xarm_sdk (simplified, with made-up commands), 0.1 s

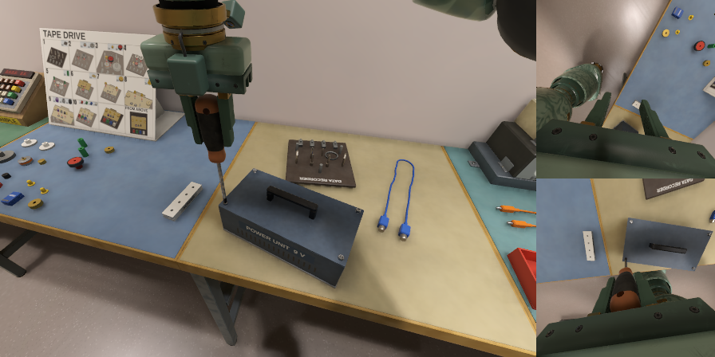R 489 79 1072, 1 1 -100, -15 -99 -1, 33. L 439 361 1123, -1 -1 -100, 100 0 -1, 50. Base. Head 0 43. Camera 205 0 1252, 73 0 -68, 0 -100 0
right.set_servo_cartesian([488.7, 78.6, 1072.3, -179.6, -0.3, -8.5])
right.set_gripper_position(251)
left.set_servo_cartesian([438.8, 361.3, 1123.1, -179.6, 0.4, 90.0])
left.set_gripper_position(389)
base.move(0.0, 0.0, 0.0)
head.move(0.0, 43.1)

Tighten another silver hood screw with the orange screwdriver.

right.set_servo_cartesian([488.4, 77.8, 1069.8, -179.8, 0.2, -37.0])
right.set_gripper_position(0)
left.set_servo_cartesian([439.3, 361.4, 1122.9, -179.5, 0.4, 90.0])
